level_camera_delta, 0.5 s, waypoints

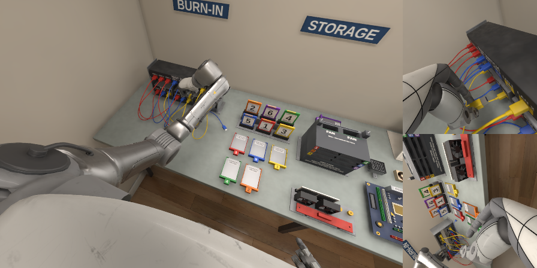R 274 547 8, -43 -32 85, 22 87 44, 9, tips 16 33 135, 16 68 135, 7 47 80, -11 44 71. L -60 587 645, 3 99 13, 93 2 -37, 0, tips 17 -40 133, 18 -64 135, 7 -49 67, -11 -47 60. Base. Head 22 55. Camera 746, 0 82 57, 100 0 0

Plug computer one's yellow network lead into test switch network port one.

R500500500500500500499t500500499i500500500m500500499r500500500 L513501535501500500499t504466483i506535480m500500500r500500500 B500500500
